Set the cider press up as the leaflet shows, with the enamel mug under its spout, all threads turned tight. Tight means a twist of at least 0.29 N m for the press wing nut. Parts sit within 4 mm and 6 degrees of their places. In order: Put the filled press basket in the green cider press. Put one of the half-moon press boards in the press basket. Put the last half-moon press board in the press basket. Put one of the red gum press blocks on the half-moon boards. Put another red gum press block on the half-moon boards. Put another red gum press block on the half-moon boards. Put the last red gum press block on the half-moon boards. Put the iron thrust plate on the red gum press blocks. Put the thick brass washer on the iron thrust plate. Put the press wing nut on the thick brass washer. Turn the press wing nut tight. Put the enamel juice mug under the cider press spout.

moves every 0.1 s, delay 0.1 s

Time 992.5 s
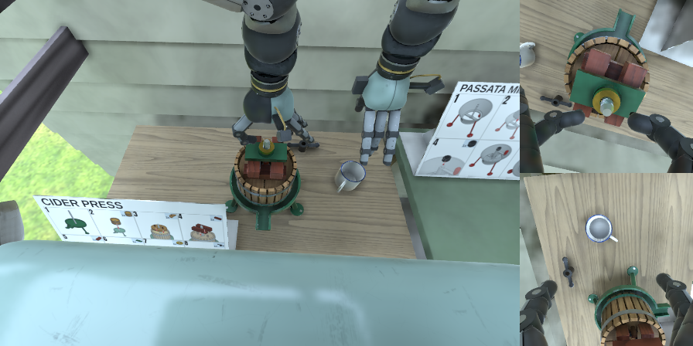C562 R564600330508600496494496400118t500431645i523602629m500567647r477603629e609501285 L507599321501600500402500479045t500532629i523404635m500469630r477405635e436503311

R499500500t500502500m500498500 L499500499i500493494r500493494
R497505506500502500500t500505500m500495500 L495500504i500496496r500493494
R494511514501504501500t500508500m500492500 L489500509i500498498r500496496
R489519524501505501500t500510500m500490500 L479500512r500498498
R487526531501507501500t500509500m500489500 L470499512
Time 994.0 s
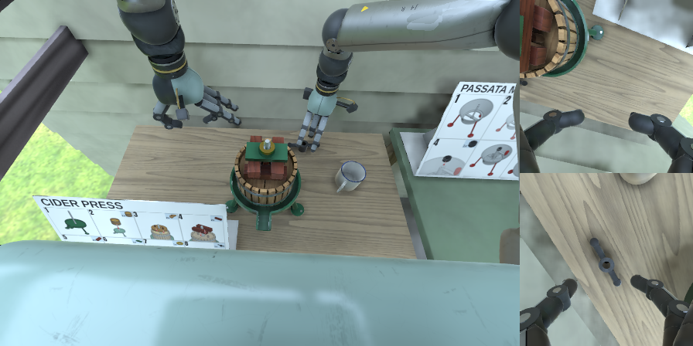C562 R547643366502600498458499409061t500457645i523602629m500536647r477603629e585534314 L461600334500600500402500480046t500533629i523398629m500469630r477397629e399506298

R492532500502506501500t500500499i500501500m500499500r500499500 L477499502e487504492
R495522499501504500500t500502500m500501500 L484499502e492503496
R498510499r500501499 L492500500e498501499
R500503499t500503500 L498500499
R501499499501500501500r500501500
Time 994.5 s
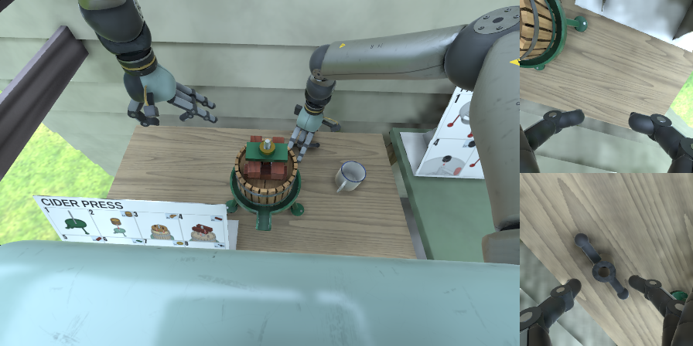C562 R543659367501600499449500414055t500461645i523602629m500534647r477602629e581546316 L449600336500600500402500479046t500533629i523398629m500469630r477397629e391508293

R501499499
hold
hold
hold
R501499498 L501499499
R502499498 L502499499
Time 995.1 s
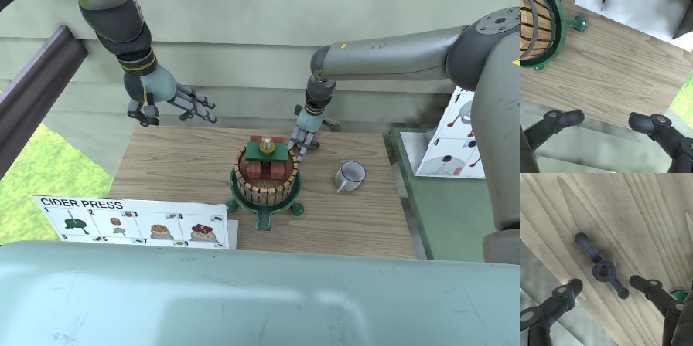C562 R543659367500600500449500414054t500463645i523602630m500535646r477603629e582546316 L449600336500600500402500479046t500533629i523398629m500469630r477397629e391507293

hold
hold
hold
R501506500e498511501
R501513500e497518501
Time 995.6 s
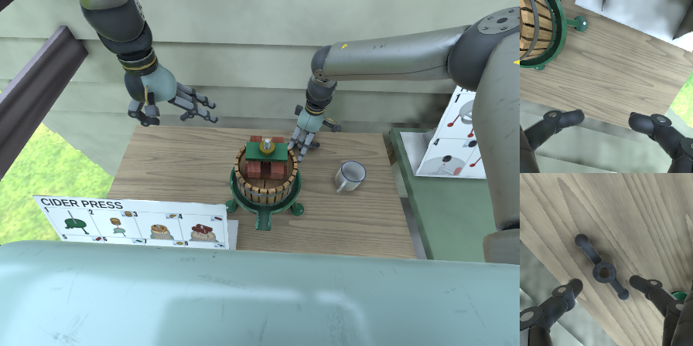C562 R543659367500600500449500414054t500463645i523602630m500535646r477603629e582546316 L450600336500600500402500479046t500533629i523398629m500469630r477397629e392507294

R502518500e495519502
R501517500
R501514499
R500510499
R500507498
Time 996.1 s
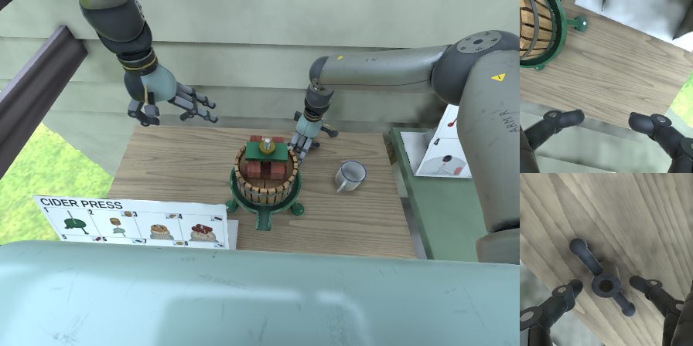C562 R544667367500600500449500414054t500463645i523602630m500535646r477603629e581553316 L450600336500600500402500479046t500533629i523398629m500469630r477397629e392507293

hold
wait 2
Rt500503500i500501499m500497500
Rt500507500m500493500
Rt500510500m500490500
Rt500512500m500489500
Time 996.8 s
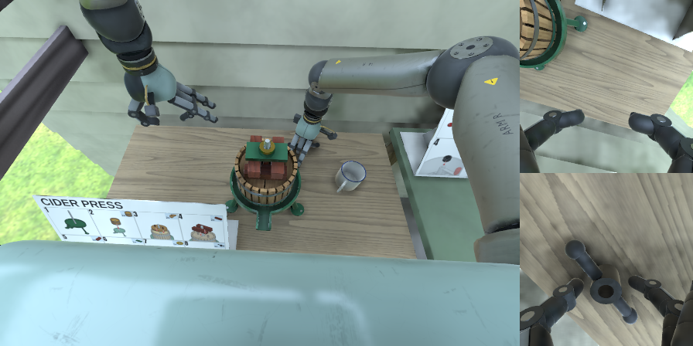C562 R543670367500600500450500414050t500465645i523601630m500532647r477603629e580555316 L450600336500600500402500479046t500533629i523398629m500469630r477397629e392507294

Rt500512500m500488500
Rt500512500m500489500
Rt500505499i500501499m500492498r500499501
Rt500512495i500498501m500480491r500496503
Rt500520491i500495504m500468484r500494505
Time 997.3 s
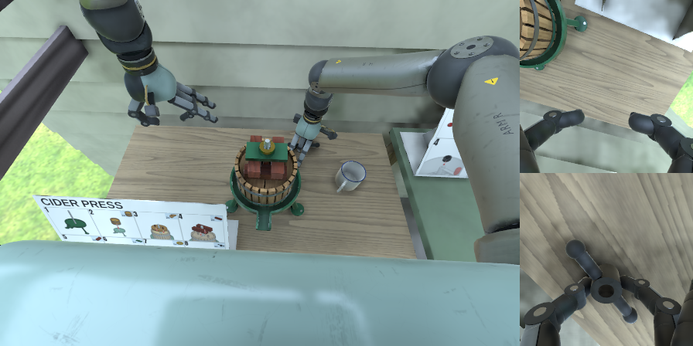C562 R543669367500600500450500414028t500476646i523601631m500522647r477602629e580554316 L450600336500600500402500479046t500533629i523398629m500469630r477397629e392507294

Rt500522490i500493505m500467483r500494505
Rt500524490i500495504m500466483r500494505
Ri500497502r500494505
Rt500523491i500499501r500493505
hold
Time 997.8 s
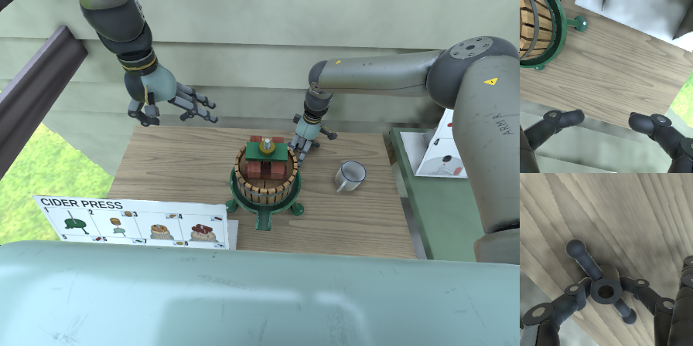C562 R543670367500600500450500414025t500477644i523590639m500520646r477593637e580555316 L450600336500600500402500479046t500533629i523398629m500469630r477397629e392507293

Ri500498501
R500493499i500499501r500497502
R500485499i500499501r500496502
R500472499500501500500i500498501
R499460496500505500500i500499500
